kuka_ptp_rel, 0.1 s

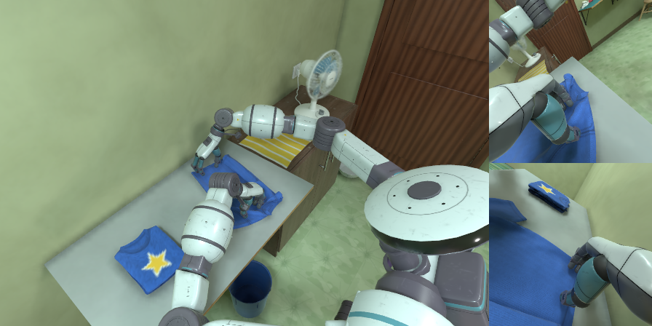R joints 121 37 -82 62 -67 67 128, 936 -201 27, 0 1 -100, 33 94 1, 57, tips 22 19 154, 30 97 154, 6 96 155. L joints 110 28 -72 104 96 -71 -29, 644 -106 27, 0 1 -100, 19 98 1, 52, tips 21 -22 153, 30 -94 155, 6 -95 154. Torso joints 287. Camera 267 518 970, 40 -61 -69, -84 -54 0

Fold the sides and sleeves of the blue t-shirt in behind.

R: PTP_REL {A1 -0.09, A2 0.03, A3 -0.01, A4 0.05, A5 -0.02, A6 -0.09, A7 -0.03}
R: GRIP(56.8)
L: PTP_REL {A1 -0.10, A2 0.01, A3 -0.04, A4 0.02, A5 -0.10, A6 0.06, A7 -0.02}
L: GRIP(52.6)
